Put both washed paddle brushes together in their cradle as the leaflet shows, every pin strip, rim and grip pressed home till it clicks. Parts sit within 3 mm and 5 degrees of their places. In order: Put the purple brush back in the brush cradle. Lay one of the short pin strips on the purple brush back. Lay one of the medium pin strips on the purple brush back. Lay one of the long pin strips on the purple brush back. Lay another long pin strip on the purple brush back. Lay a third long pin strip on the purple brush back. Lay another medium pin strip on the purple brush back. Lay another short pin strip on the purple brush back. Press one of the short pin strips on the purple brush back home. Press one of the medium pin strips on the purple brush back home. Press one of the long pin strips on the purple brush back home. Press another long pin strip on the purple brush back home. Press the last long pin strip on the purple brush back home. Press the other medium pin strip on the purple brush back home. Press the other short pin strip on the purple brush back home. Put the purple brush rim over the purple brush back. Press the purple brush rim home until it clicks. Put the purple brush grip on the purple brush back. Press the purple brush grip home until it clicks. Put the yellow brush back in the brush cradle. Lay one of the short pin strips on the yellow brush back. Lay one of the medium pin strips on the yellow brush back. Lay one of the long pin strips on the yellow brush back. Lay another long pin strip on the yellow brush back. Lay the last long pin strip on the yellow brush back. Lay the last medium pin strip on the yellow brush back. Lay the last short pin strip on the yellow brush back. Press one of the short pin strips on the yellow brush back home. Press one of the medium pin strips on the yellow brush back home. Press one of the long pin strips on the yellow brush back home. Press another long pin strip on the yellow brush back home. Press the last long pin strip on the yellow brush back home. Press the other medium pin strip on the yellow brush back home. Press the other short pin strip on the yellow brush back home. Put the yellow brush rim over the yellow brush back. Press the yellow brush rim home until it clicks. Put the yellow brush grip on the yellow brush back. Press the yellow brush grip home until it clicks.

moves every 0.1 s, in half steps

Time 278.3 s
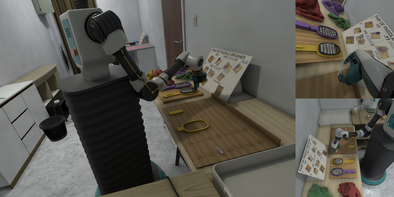C525 R566608498500600499538501593026t515518624i515574625m506545562r490543556l478542551e490578441

R495504629502420501500
R496510610502432501500
R495518580502450501500
R494526547503468500500
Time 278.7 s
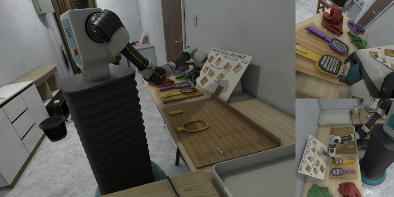C525 R565610519500600499493501600026t515518624i515574625m506545562r490543556l478542551e501566460

R494526525501484498500
R496520509500494500500
R498510503
hold
